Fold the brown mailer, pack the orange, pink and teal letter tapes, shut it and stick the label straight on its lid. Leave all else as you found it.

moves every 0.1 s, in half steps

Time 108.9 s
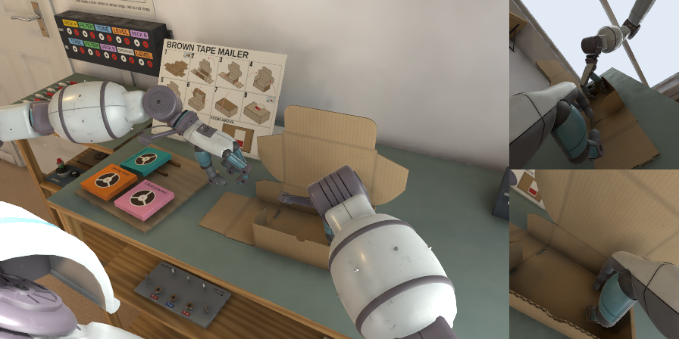C537 R541675414500600500547500588021t520528652i523586654m509554591e552631279 L481661449530594484417534545015t524467633i526417635m508446593e333620463

L510564569502498498500e515524495
L525552565500498498500e533526496
L538538558496500497500e549526499
L550522548496500497500
L553514520498500498500
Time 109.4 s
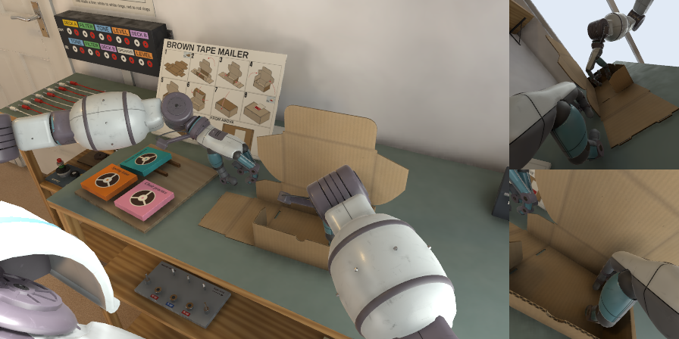C537 R541675414500600500548500588022t520528652i523586654m509554591e552631279 L487674467533593483418537544015t524467633i526417635m508446593e342627462

L548508492500500498500
L526506466505496495500
L503502452510494492500
L490498441516492489500e448492497
L491494435521490487500e449480501
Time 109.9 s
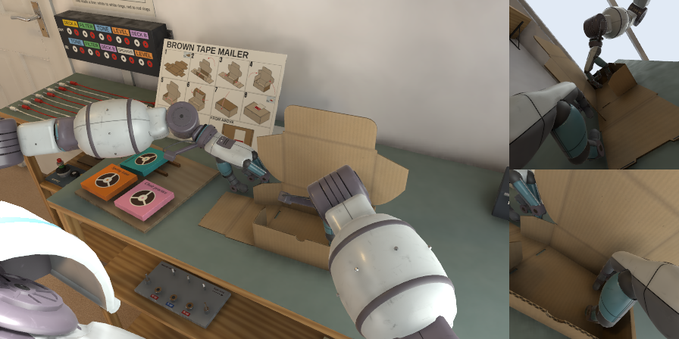C537 R541675414500600500547500588022t520528652i523585654m509554591e552630279 L493675458539592490419539544015t524467633i526417635m508446593e342628461

L507490430522490490500
L523488431522490492500i500499501
L542488438519494495500
L554492451515496497500
L565496467517494497500
